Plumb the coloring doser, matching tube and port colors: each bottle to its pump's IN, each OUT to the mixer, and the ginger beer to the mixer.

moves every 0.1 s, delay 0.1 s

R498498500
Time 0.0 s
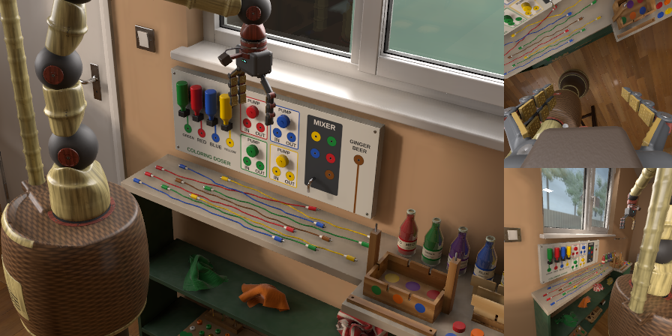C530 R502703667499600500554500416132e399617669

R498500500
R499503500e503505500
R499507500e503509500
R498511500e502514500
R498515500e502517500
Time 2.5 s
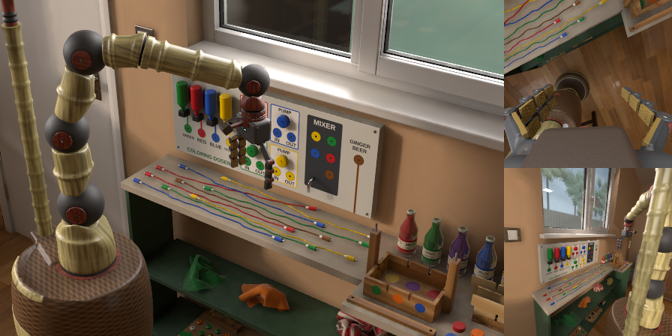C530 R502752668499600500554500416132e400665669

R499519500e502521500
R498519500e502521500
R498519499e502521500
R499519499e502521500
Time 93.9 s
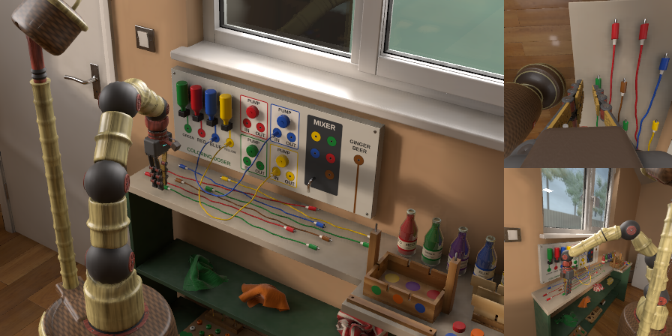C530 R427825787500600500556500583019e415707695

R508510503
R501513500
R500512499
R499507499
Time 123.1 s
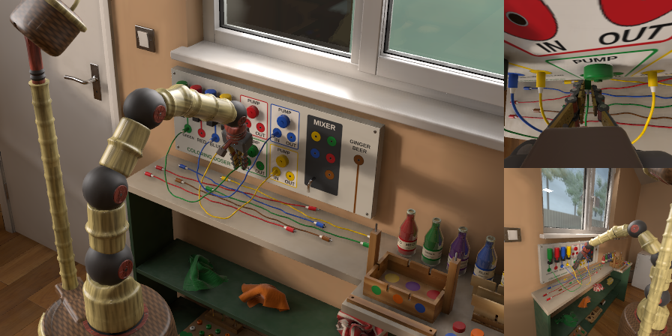C530 R493807785508590542582518446012e433704678

R509498512502501491500
R505497506504501492500
R502497501505501495500
R500497499
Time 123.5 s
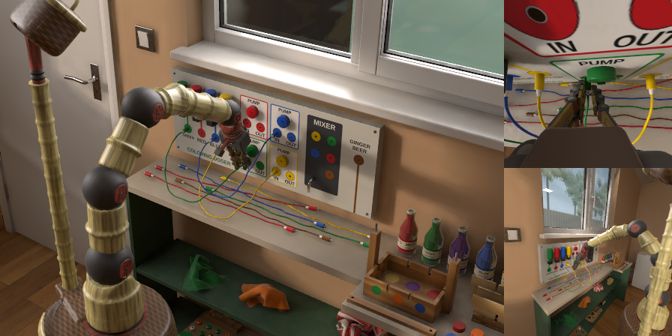C530 R493807786515589543583512445012e431703676

R500497498
hold
hold
R500497498502500499510
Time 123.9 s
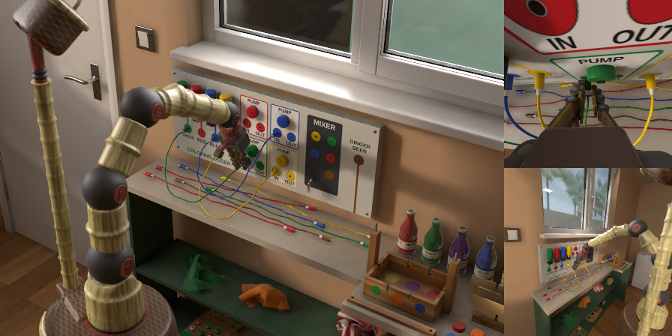C530 R493807786516588544583513445012e430702675

R500497498501500499508
hold
hold
hold
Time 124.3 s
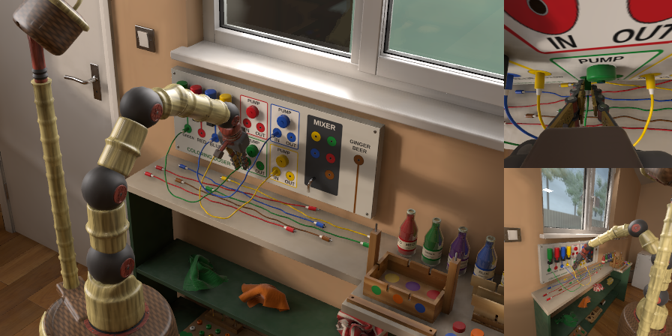C530 R494807786516588545583512446014e430702675

hold
hold
hold
R499499499503501501500
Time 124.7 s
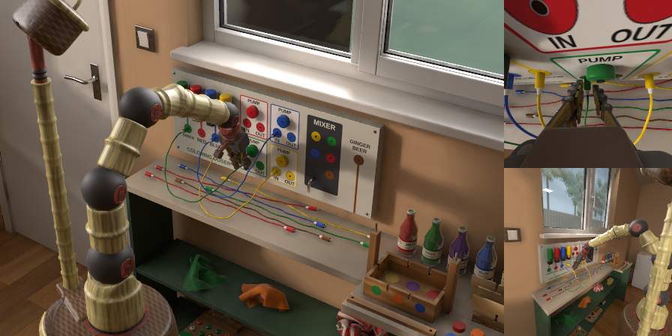C530 R493807785517588545583512445020e430702675

R499499498506502502500
R500499497508502503500
R500499498509502504500
R500499498508502503500
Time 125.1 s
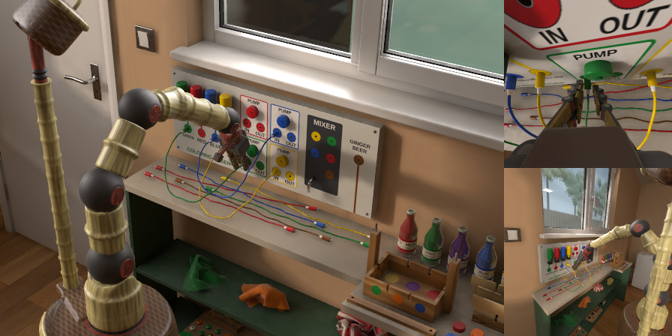C530 R493807785514583554580522445020e429702672

hold
hold
hold
R500498499500500500480
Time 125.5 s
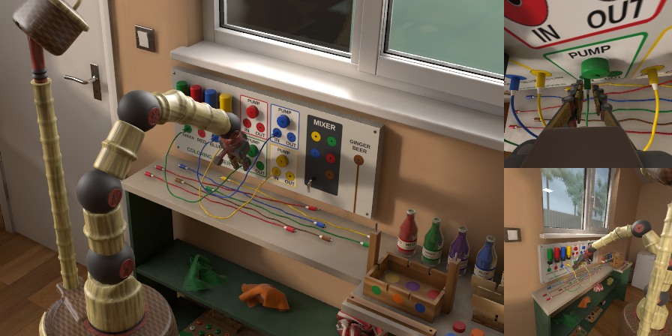C530 R493808785514581556580524445020e429702671

R500498499
hold
hold
hold
hold
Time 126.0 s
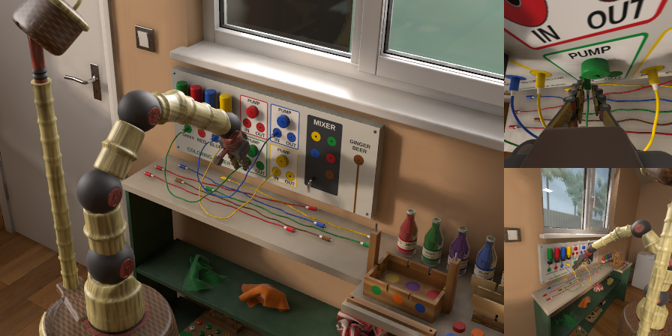C530 R493808785514581556580524445013e429702671

hold
hold
hold
hold
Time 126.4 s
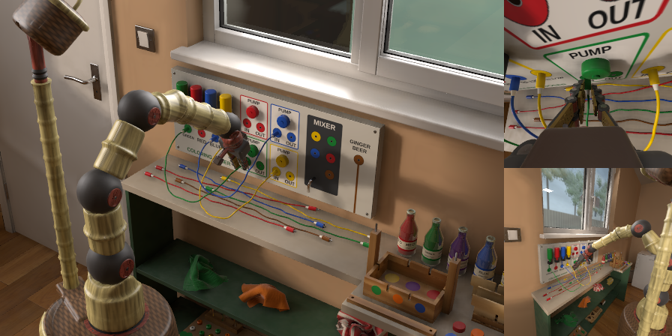C530 R493808785514581556580524445012e429702671

hold
hold
R501497498497498502500
R502497499494497503500
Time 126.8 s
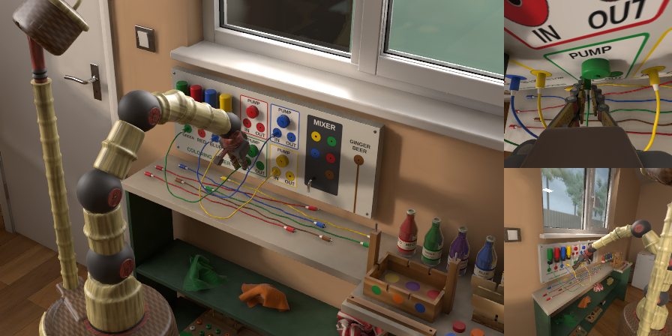C530 R493807785513582556580524445011e430703672

R503497502494497502500
R504498505496499500500
R506498508496500498500
R508499512496500496500
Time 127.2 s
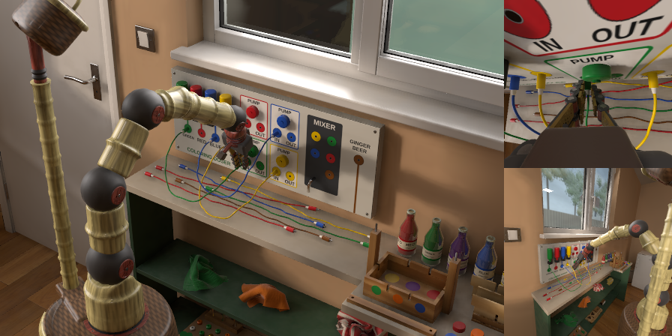C530 R494807785509587549581522446011e432703676

R508500512498500494500
R507499510500500492500
R505499506503501493500
R502499501
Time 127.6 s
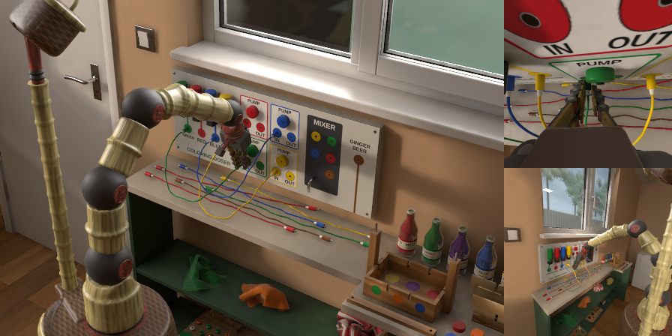C530 R494807786515589543583513445012e431703677

R501499499
R500498499
R500498499502501499500
hold
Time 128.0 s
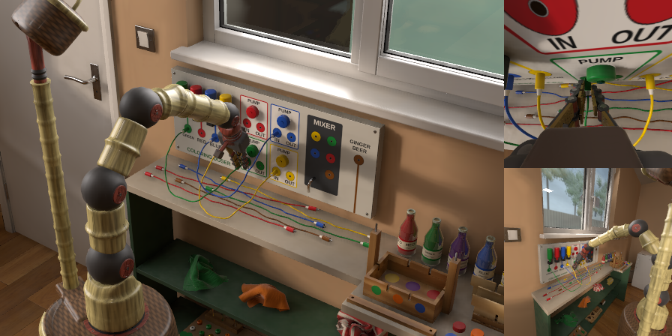C530 R494807786517587545583513445012e430702675

R500498499501500499500
hold
R500498499501500499510
R500498499501500499508
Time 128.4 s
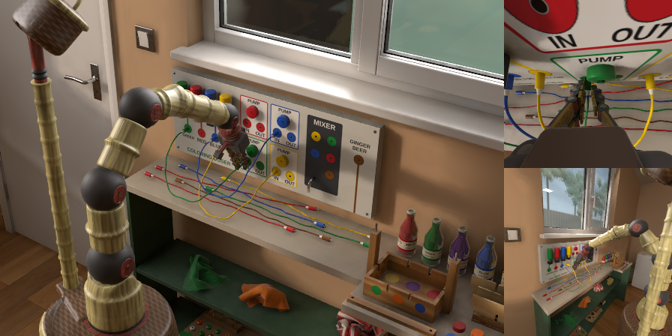C530 R494807786517587546583512446012e429702674

hold
hold
hold
hold
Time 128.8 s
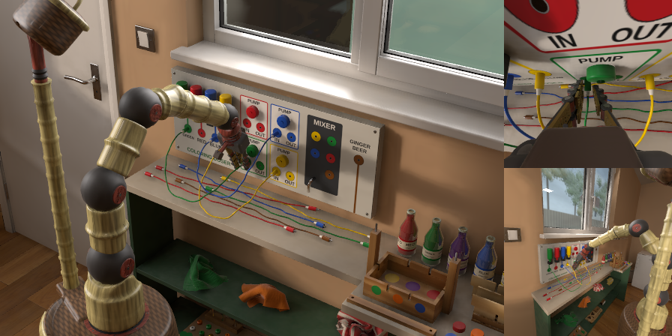C530 R494807786518587547583512446020e429702674

R499497497
R495491491
R490483485500499500500
R480474482499496501500
